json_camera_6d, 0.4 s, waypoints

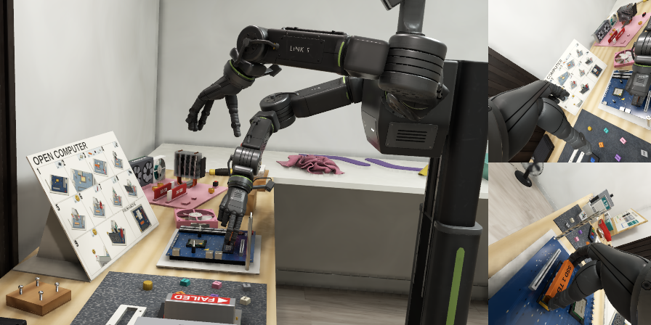R -34 183 1369, -28 94 20, -5 19 -98, 66, tips 15 -4 105, 20 75 105, 5 75 105, -9 36 47, -18 35 43. L -56 -70 1133, -7 98 20, 84 16 -52, 81, tips 13 10 103, 18 -89 104, 3 -90 105, -11 -90 102, -24 -88 86. Base. Camera 513, 6 -98 -20
{"right": {"position": [-0.034, 0.183, 1.369], "rotation": [0.960, 0.280, 0.006, -0.050, 0.193, -0.980], "gripper": 0.066, "thumb": [0.015, -0.004, 0.105], "index": [0.020, 0.075, 0.105], "middle": [0.005, 0.075, 0.105], "ring": [-0.009, 0.036, 0.047], "little": [-0.018, 0.035, 0.043]}, "left": {"position": [-0.056, -0.070, 1.133], "rotation": [0.540, -0.136, 0.831, 0.839, 0.165, -0.518], "gripper": 0.081, "thumb": [0.013, 0.010, 0.103], "index": [0.018, -0.089, 0.104], "middle": [0.003, -0.090, 0.105], "ring": [-0.011, -0.090, 0.102], "little": [-0.024, -0.088, 0.086]}, "base": [0.000, 0.000, 0.000]}

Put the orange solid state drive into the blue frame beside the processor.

{"right": {"position": [-0.037, 0.187, 1.368], "rotation": [0.965, 0.261, 0.025, -0.024, 0.183, -0.983], "gripper": 0.051, "thumb": [0.017, 0.053, 0.094], "index": [0.018, 0.044, 0.100], "middle": [0.005, 0.045, 0.097], "ring": [-0.009, 0.035, 0.047], "little": [-0.018, 0.035, 0.043]}, "left": {"position": [-0.056, -0.069, 1.133], "rotation": [0.540, -0.135, 0.831, 0.839, 0.164, -0.518], "gripper": 0.081, "thumb": [0.013, 0.010, 0.103], "index": [0.018, -0.089, 0.104], "middle": [0.003, -0.090, 0.105], "ring": [-0.011, -0.090, 0.102], "little": [-0.024, -0.088, 0.086]}, "base": [0.000, 0.000, 0.000]}
